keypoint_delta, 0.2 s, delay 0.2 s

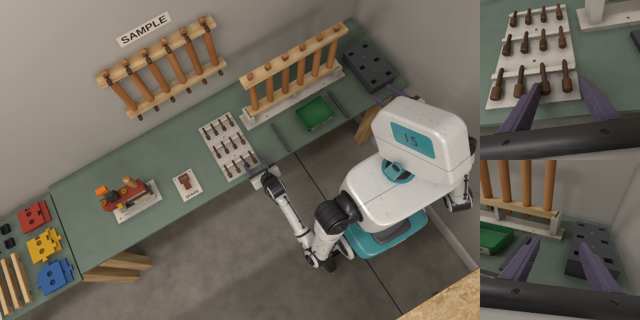R 451 1496 790, -60 26 75, 78 0 63, 70. L -128 1608 527, -40 64 65, 86 2 52, 69. Base. Camera 1631, -11 94 32, 99 12 0

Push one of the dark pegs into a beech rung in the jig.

R501501500500499501500500501 L517471522475499483541502527 B500500500
